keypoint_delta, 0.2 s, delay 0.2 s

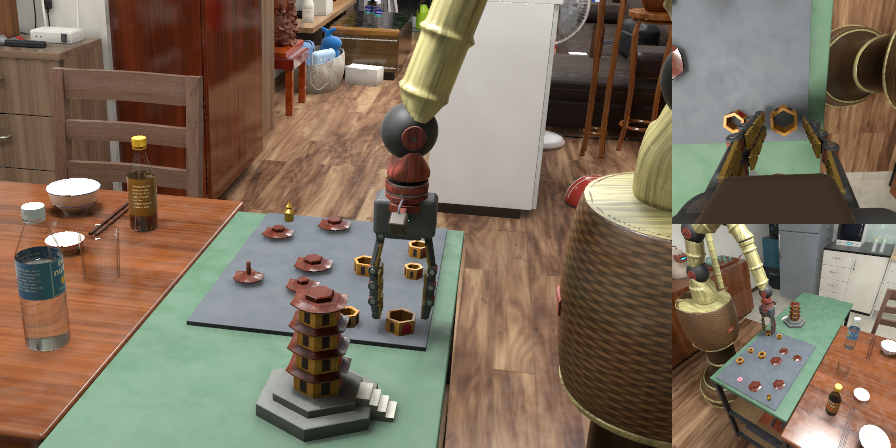R 115 597 1188, 1 100 1, 99 -1 -17, 61. Base. Camera 649, 1 37 93, 100 -2 0

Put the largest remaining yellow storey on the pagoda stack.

R500513500522499496475500505 B500500500
